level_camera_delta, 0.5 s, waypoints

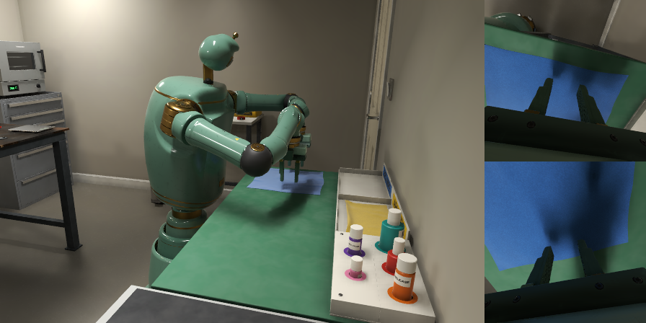R 171 414 1210, 1 100 -1, 96 -2 -28, 40. L 221 414 1397, 1 100 -1, 96 -1 -27, 40. Base. Camera 1316, 0 28 96, 100 -1 0

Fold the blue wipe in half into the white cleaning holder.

R488514507500499502500 L487514507501500502500 B500500500
